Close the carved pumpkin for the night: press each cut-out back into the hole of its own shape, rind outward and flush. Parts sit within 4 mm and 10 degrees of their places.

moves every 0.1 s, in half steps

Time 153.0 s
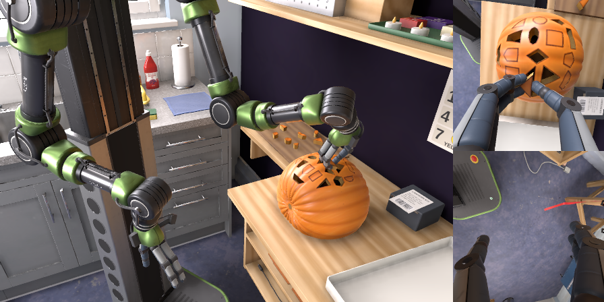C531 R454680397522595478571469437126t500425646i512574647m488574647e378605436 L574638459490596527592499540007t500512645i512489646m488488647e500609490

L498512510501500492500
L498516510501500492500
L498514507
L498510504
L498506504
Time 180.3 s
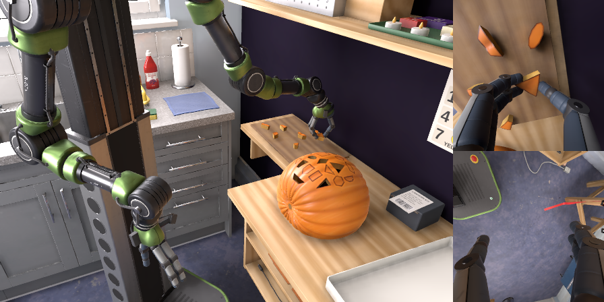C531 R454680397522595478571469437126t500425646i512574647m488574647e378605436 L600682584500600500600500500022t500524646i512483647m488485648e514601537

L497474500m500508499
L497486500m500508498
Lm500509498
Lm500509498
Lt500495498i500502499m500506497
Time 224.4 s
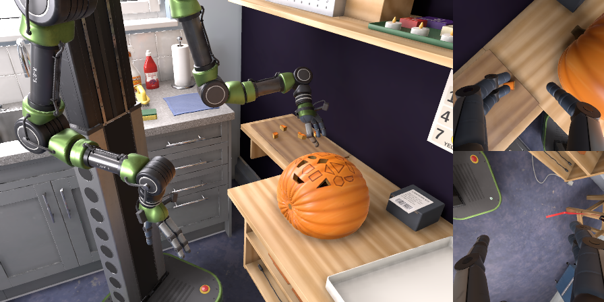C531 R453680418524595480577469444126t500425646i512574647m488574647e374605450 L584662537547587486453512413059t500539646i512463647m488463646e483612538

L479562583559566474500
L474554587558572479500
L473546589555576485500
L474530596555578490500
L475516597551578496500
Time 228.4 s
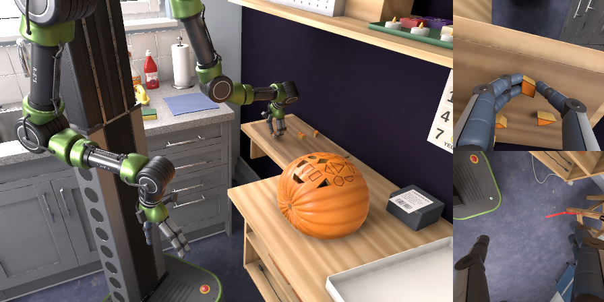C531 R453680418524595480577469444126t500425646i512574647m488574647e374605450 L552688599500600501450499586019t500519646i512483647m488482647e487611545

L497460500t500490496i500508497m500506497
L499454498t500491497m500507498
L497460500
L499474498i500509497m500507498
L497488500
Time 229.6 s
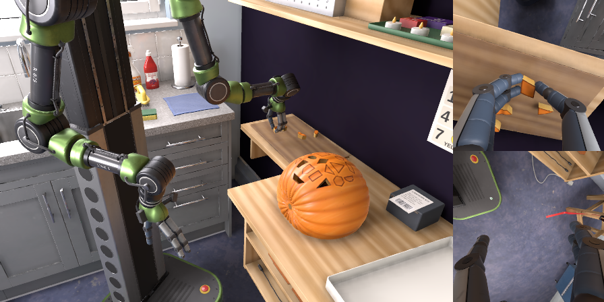C531 R453680419524595480577469444126t500425646i512574647m488574647e374605450 L552679594504600499442503582018t500518645i512483647m488482647e484612543

L504486400488446473500
L509478374486434468500
L516470358483426462500
L522466353482422460500
L525466353479422460500
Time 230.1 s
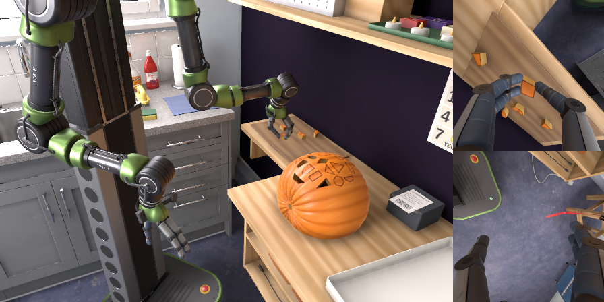C531 R453680418524595480577469444126t500425646i512574647m488574647e374605450 L557674565532595499414529541018t500518645i512483647m488482647e473614536

L526466357477424464500
L522468363474424470500
L519464368471426475500
L515460372469426482500
L512444375470428486500
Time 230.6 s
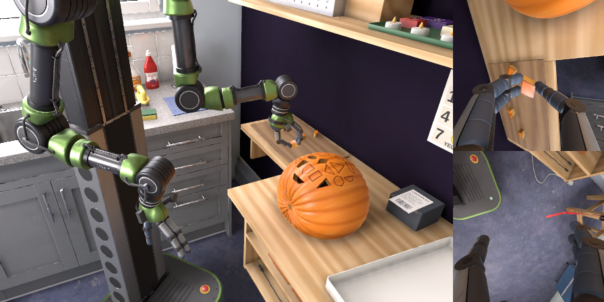C531 R453680418524595480577469444126t500425646i512574647m488574647e374605450 L562666536549587507415549482018t500518645i512483647m488482647e464614533

L510430376469428492500
L509412377471432493500
L509400377472436498500
L507394379472440501500
L507394376471442503500
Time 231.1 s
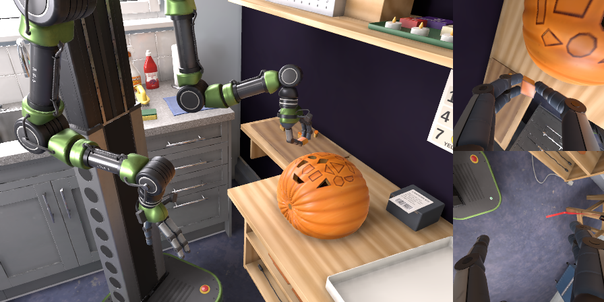C531 R453680418524595480577469444126t500425646i512574647m488574647e374605450 L564646510546588514438543435018t500518645i512483647m488482647e467614532

L509402372469442510500
L512414366467440517500
L522436366470436526500
L532458371473438533500
L536478388477444535500
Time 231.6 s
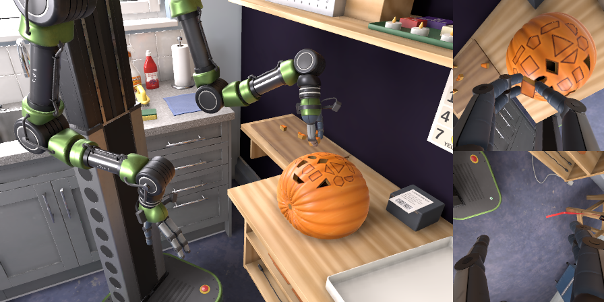C531 R453680418524595480577469444126t500425646i512574647m488574647e374605450 L568632481524596512471519406018t500518645i512483647m488482647e485611524

L533492412482454531500
L523510447487470522500
L513522476
L505524493
L500516500
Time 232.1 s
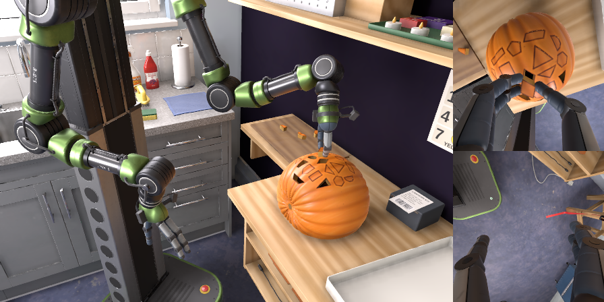C531 R453680418524595480577469444126t500425646i512574647m488574647e374605450 L572635471510599508486510402018t500518645i512483647m488482647e495608518

L498508501
hold
hold
hold
hold
L498498501
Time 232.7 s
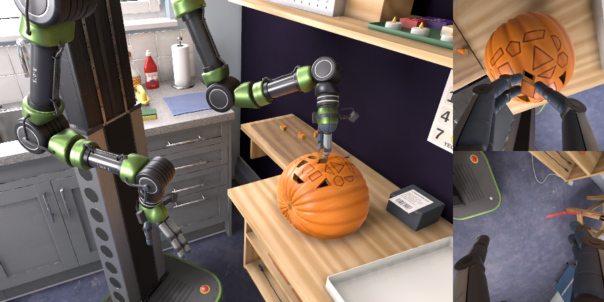C531 R453680418524595480577469444126t500425646i512574647m488574647e374605450 L572636471510599508486510402018t500518645i512483647m488482647e495608518

Lt500492498m500508497
L500498503
hold
hold
hold
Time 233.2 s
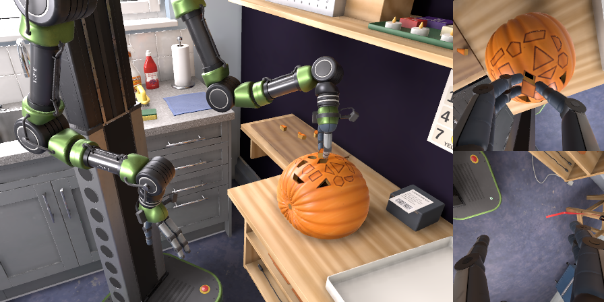C531 R453680418524595480577469444126t500425646i512574647m488574647e374605450 L572636472510599508486510402018t500518646i512484647m488483646e495608519

L500506503498498501500
L498512504496498501500
L498516504
L498512504t500491497i500507498m500507498
L498508501
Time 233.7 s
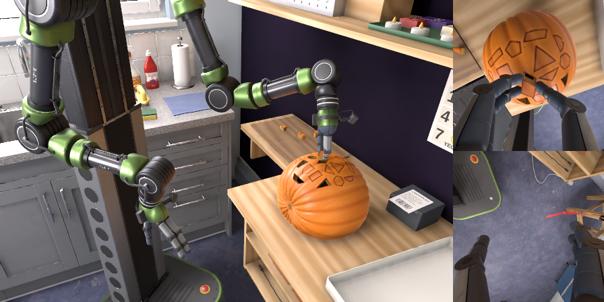C531 R453680418524595480577469444126t500425646i512574647m488574647e374605450 L572638472509599506486508401018t500518646i512484647m488483646e494608519

hold
hold
hold
L497502500497502500500
L497504500496502498500
L497504500
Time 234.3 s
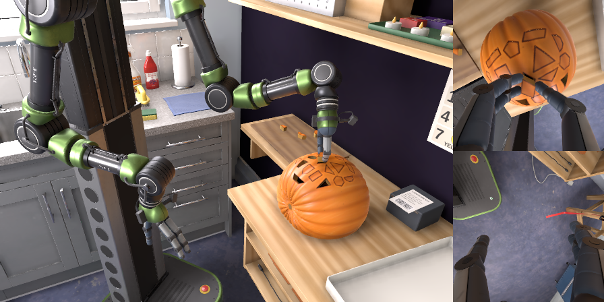C531 R453680418524595480577469444126t500425646i512574647m488574647e374605450 L572639472510599505486506401018t500518646i512483647m488483646e494608520

L497504500
L498508501
L500514500
L501514502
L498510501
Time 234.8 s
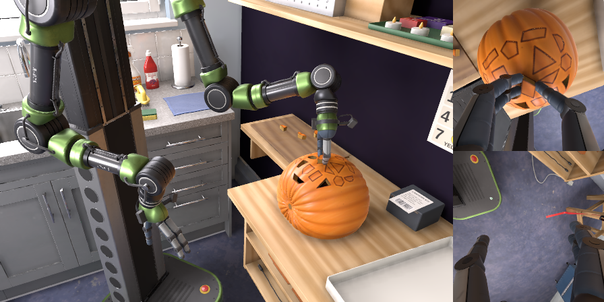C531 R453680418524595480577469444126t500425646i512574647m488574647e374605450 L572642472510599505486506401018t500518646i512483647m488483646e493609520

L498506501
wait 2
Lt500494498i500506498m500505498
Lt500498499i500502499m500502499
Lt500501500i500499500m500499500
Lt500502500i500498500m500498500
Lt500503500i500496500m500497500
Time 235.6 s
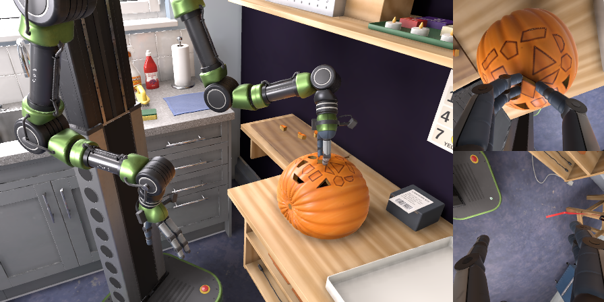C531 R453680418524595480577469444126t500425646i512574647m488574647e374605450 L572642472510599504486506401020t500519645i512482647m488481646e493609520

Lt500505500i500495500m500495500
Lt500505500i500494500m500495500
Lt500505500i500494500m500495500
L497498503m500496501
L497488503t500502501i500496501m500495501
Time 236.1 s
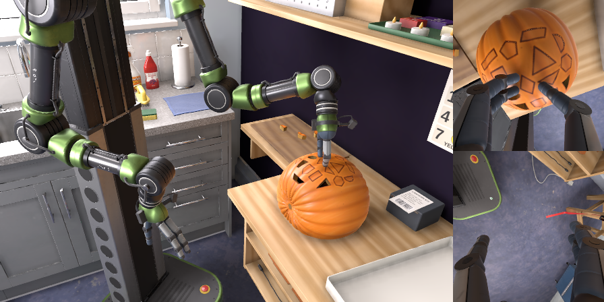C531 R453680418524595480577469444126t500425646i512574647m488574647e374605450 L572642472510599505486506401031t500525645i512476646m488478646e493609520

L497476505t500500501i500499501
L495476525t500499500i500501500m500500501
L495484544t500498500i500502500m500502500
L495502541m500503500
L499516524
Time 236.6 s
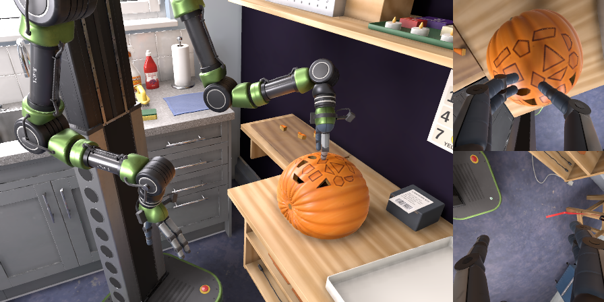C531 R453680418524595480577469444126t500425646i512574647m488574647e374605450 L572639477510599504486506401031t500524646i512476647m488476647e492609522

L499522508
L501518502
L500510500
hold
hold
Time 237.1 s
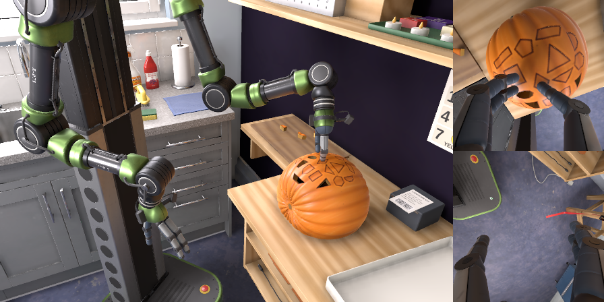C531 R453680418524595480577469444126t500425646i512574647m488574647e374605450 L572642478510599504485506401029t500523645i512477647m488477647e491609522

Lt500502501
hold
L500504503t500507501i500496500m500496500
L497486503t500516500i500489500m500489500
L500466503502502496500t500518500i500490500
L522460513499512480500t500511500
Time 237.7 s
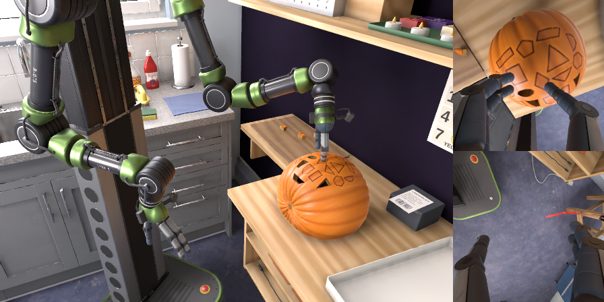C531 R453680418524595480577469444126t500425646i512574647m488574647e374605450 L572639478512599504485506401053t500537645i512468647m488468647e492609522

L546468529498522460500t500501500
L568480550499534440500t500497500
L581482565504542428500
L582486575512548424500t500498500
L576492583522550427500
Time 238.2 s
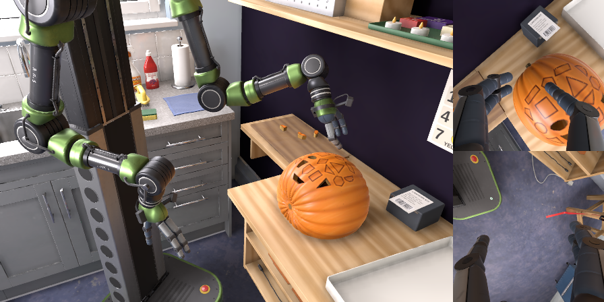C531 R453680418524595480577469444126t500425646i512574647m488574647e374605450 L589634490555583497463521410053t500536645i512466647m488466647e486611527

L562510589535554433500
L551528591544558441500
L534554592552562453500
L518572592555564463500
L505586593558568472500
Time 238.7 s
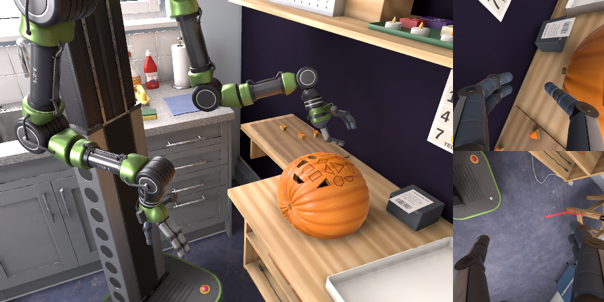C531 R453680418524595480577469444126t500425646i512574647m488574647e374605450 L599643510580559488445565448052t500535645i512466647m488466647e480613532

L496588590559570476500
L490582590557572480500
L486572588557572480500
L487554587554574480500
L487540587553574479500
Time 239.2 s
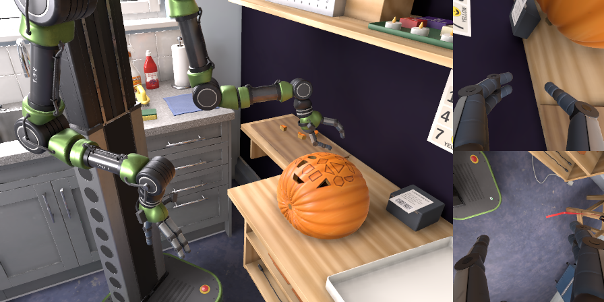C531 R453680418524595480577469444126t500425646i512574647m488574647e374605450 L598660530577555467446583512052t500535645i512466647m488466647e478613535

L490526587553574479500
L490518587554574480500
L491510589557574483500
L491506592558574485500
L488506594558572490500
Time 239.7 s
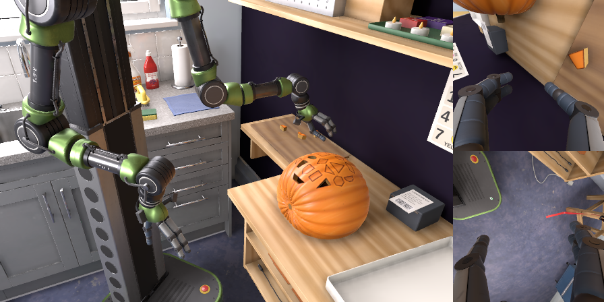C531 R453680418524595480577469444126t500425646i512574647m488574647e374605450 L596664549561562451482571568052t500535645i512466647m488466647e482612538

L485510594559572495500
L481514595559572502500
L477518593559572505500
L474520593560572509500
L470522591557574512500
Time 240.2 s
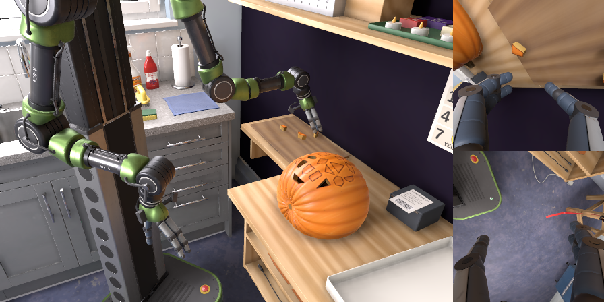C531 R453680418524595480577469444126t500425646i512574647m488574647e374605450 L591668571533584457526535590052t500535645i512466647m488466647e488610544

L468524592557574515500
L468524592557572515500
L470524588555568516500
L474520580553564516500
L478514573547556512500
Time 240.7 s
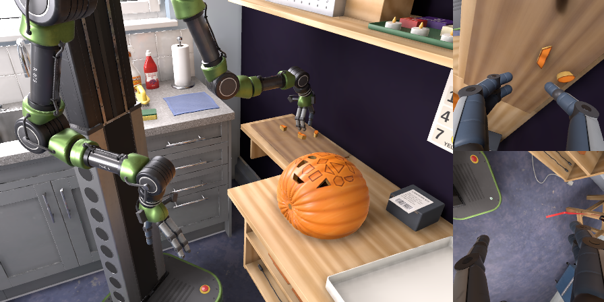C531 R453680419524595480577469444126t500425646i512574647m488574647e374605450 L584674591505599486569507572052t500535645i512466647m488466647e492609547

L481512561540546510500
L487520540526530506500
L493528519
L497526505
L497516500
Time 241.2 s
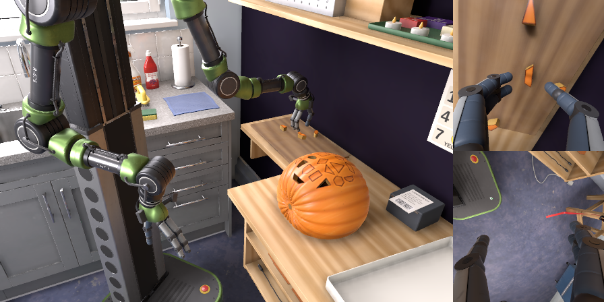C531 R453680418524595480577469444126t500425646i512574647m488574647e374605450 L583679598500600500580500560052t500535645i512466647m488466647e493608548

hold
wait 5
L497498497
hold
hold
hold
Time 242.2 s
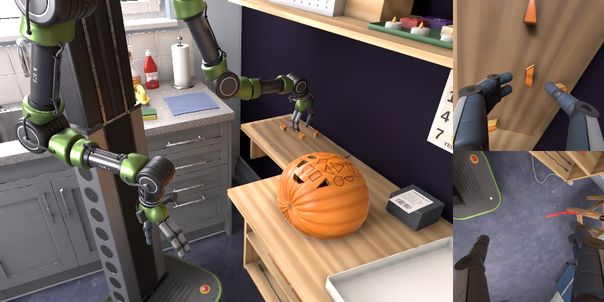C531 R453680418524595480577469444126t500425646i512574647m488574647e374605450 L582680598500600500580500560052t500535645i512466647m488466647e493608548

L499512498500502500500t500496500i500505500m500505500
L502526499t500495500
L502538499t500495500i500505500m500505500
L502538499500502500500t500495500i500506500m500506500
L499530498t500495500i500506500m500506500
